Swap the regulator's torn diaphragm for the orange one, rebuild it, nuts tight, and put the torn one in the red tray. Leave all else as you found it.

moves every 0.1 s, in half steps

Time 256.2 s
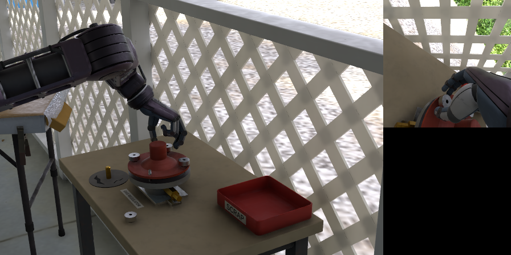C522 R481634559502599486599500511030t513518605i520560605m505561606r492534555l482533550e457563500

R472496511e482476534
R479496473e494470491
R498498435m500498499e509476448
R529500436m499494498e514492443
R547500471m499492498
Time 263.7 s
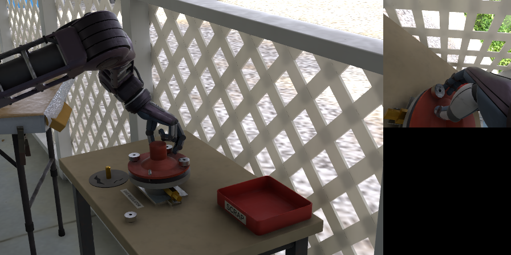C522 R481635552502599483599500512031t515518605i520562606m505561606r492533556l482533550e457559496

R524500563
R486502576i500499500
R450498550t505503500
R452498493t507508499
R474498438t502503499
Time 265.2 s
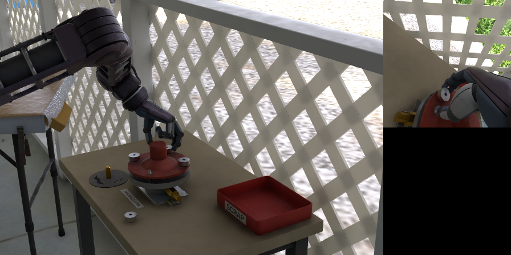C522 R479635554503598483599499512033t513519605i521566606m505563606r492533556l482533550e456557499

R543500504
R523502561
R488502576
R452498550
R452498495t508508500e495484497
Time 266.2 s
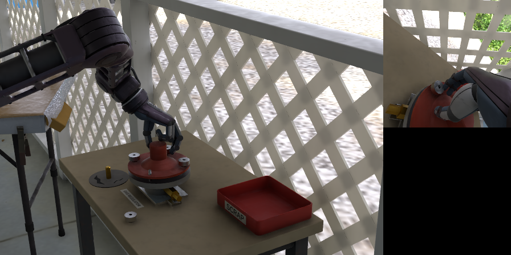C522 R479634551503599483599499512030t513519605i520562606m505560605r492534555l482533550e456557497

Ri499496499r500500501
R502504500
R525504502i500497499
R547504512
R541502545
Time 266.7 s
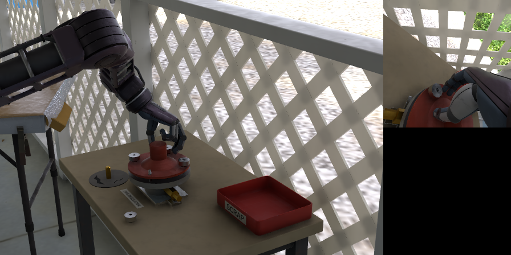C522 R482635552502598482599500511031t513515605i519558605m505560605r492533556l482533550e456558497

R512504573t499504499i500502501m500501500
R467500563e480502559
R444498527t508508500
R459498465
R490498425t501501500
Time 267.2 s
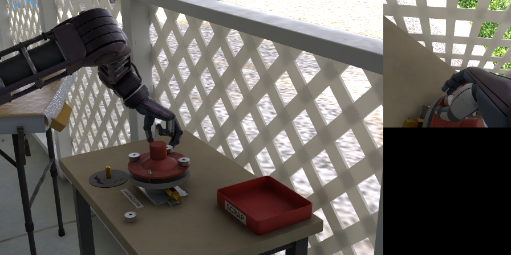C522 R478635560503598483599499512031t513519604i520560605m506564606r492533556l482533550e454558505

R530498431m500496499
R549500467m499492499
R537498534m500498500
R510502573e482516568
R481500561
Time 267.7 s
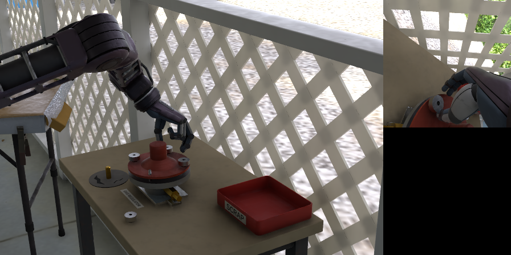C522 R485635557502598482599500511032t502515604i520560606m505560605r492533556l482533550e456560502

R470496522t512503501
R478498492t518507501
R493500473t506503500
R498500476t500501500
R498498488
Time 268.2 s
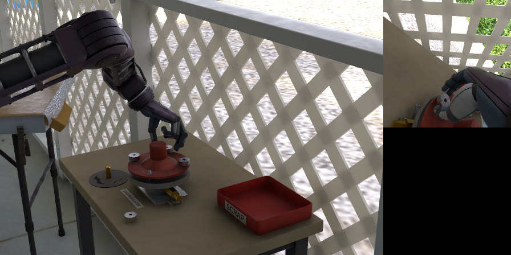C522 R481635557502598483599500511029t515519604i520560606m505560605r492533556l482533550e455559502

hold
Rt499500500
hold
R498488500t499497500i500503500m500503500
R498470498500498500500
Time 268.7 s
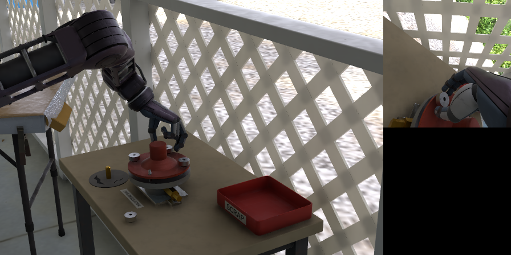C522 R481635557502598483599500511030t513518604i520561606m505561605r492533556l482533550e455559502

R495450495502490500500
R491436485502478502500t500499500e499462451
R487432472504466501500e502458424
R481438455505462503500e503464404
R474454436505462503500e509490382
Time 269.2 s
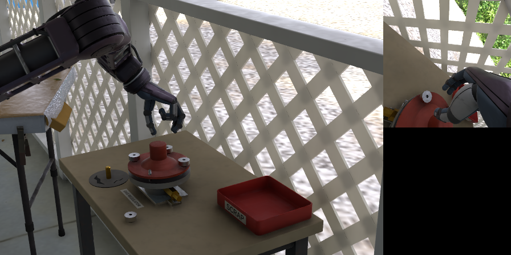C522 R480621552504599486595500530035t512516604i520563606m505563605r492533556l482533550e455551488

R467468421505462503500e511518364
R463482411505462503500e510544354
R460498404505464505500e501566351
R459516400505470505500e491590353
R459534400505476505500e480608357
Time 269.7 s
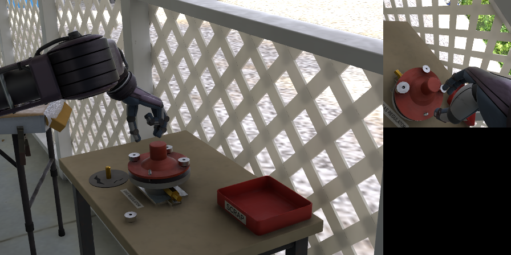C522 R471618531505600492582501557035t512516604i520563606m505563605r492533556l482533550e456562454

R462550407507484505500e467614376
R466564417505490505500e458604394
R473580430505498505500
R480590445505504505500
R485592462505506503500
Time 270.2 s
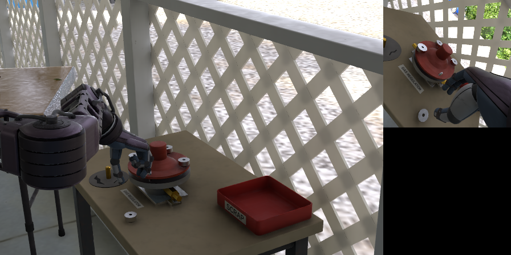C522 R464634512502600498578500563035t512516604i520563606m505563605r492533556l482533550e447584431

R490584479505506503500
R495560493
R498532498
hold
hold
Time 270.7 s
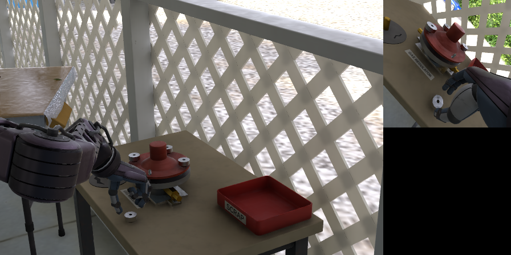C522 R463647509500600500580500561035t512516604i520563606m505563605r492533556l482533550e446587429

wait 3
R501500506
hold
R501500504
hold
hold
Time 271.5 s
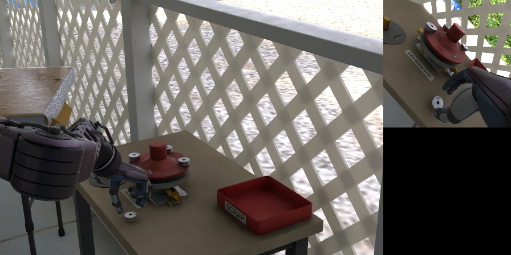C522 R464647510500600500580500561035t512516604i520563606m505563605r492533556l482533550e446586429

R498512500
R498524500
R498530500
R500526500
R498516500
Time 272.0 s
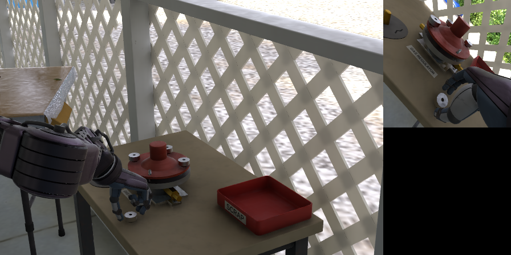C522 R464652509500600500580500561035t512516604i520563606m505563605r492533556l482533550e447586431

hold
hold
hold
Rt500505500i500494500m500495500
hold
Rt500505500i500494500m500495500
